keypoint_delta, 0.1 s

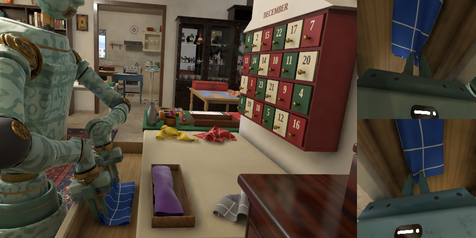R -210 463 702, 29 96 3, 95 -29 11, 14. L -225 463 928, 29 96 2, -95 29 -10, 14. Base. Camera 1118, 1 21 98, 100 -6 0

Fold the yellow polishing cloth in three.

R497491500488502500489506500 L497492498486501501487505501 B500500500
